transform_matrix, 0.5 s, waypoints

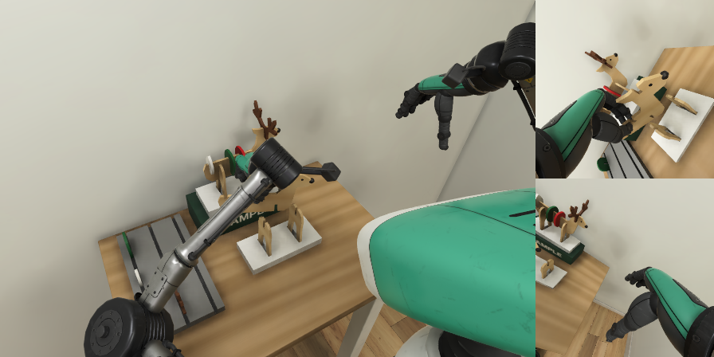R 453 -266 318, 0 0 -100, 100 0 0, 96, tips 15 -12 123, 21 106 124, 4 106 125, -13 107 122, -28 104 102. L 534 57 188, 13 15 -98, -94 34 -7, 2, tips 15 -37 124, 24 -55 125, 6 -55 125, -10 -42 58, -22 -41 52. Base. Camera 51 272 730, 65 -32 -68, -43 -90 2
right matrix: 0.000 1.000 0.000 0.453 1.000 0.000 -0.001 -0.266 -0.001 0.000 -1.000 0.318; gripper: 0.096; thumb: 0.015 -0.012 0.123; index: 0.021 0.106 0.124; middle: 0.004 0.106 0.125; ring: -0.013 0.107 0.122; little: -0.028 0.104 0.102
left matrix: -0.327 -0.936 0.131 0.534 -0.926 0.345 0.152 0.057 -0.187 -0.072 -0.980 0.188; gripper: 0.002; thumb: 0.015 -0.037 0.124; index: 0.024 -0.055 0.125; middle: 0.006 -0.055 0.125; ring: -0.010 -0.042 0.058; little: -0.022 -0.041 0.052
base: 0.000 0.000 0.000

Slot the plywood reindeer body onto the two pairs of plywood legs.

right matrix: 0.000 1.000 0.000 0.453 1.000 0.000 0.000 -0.266 0.000 0.000 -1.000 0.318
left matrix: 0.020 -0.997 0.069 0.520 -0.982 -0.006 0.189 0.006 -0.188 -0.072 -0.980 0.184; gripper: 0.000; thumb: 0.017 -0.044 0.122; index: 0.023 -0.051 0.124; middle: 0.006 -0.053 0.125; ring: -0.011 -0.042 0.058; little: -0.021 -0.041 0.052
